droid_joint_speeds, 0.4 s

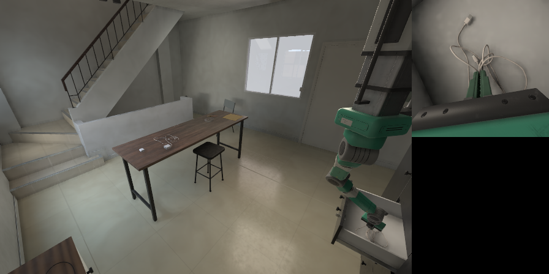R joints -54 38 114 63 -9 -43 101, 476 46 747, 44 15 -88, 33 -94 0, 3. Torso joints 382. Base. Camera -811 -559 1864, 15 89 -43, 98 -18 -1

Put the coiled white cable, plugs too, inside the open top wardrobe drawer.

[0.00, 0.00, 0.00, 0.00, 0.01, 0.00, 0.00, 0.64, 0.000, 0.000, 0.000, 0.000]
